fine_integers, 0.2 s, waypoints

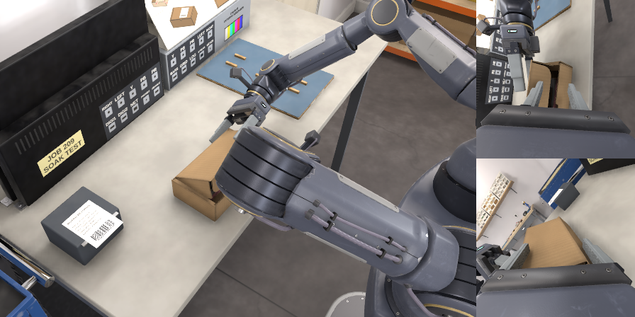R 599 2 87, 2 97 -26, 73 -19 -65, 108. L 492 15 86, 61 -45 -66, -73 0 -68, 50. Base. Camera 156 657 875, 36 -57 -74, -83 -56 3
59923,222,8680,-17232,-7315,-5945,10819,49166,1537,8574,-17118,20742,-11917,4994,0,0,0

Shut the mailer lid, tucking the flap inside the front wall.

58987,29,7673,-16677,-9068,-7071,10799,48621,1519,5859,-16759,20551,-12066,5015,-62,23,-2
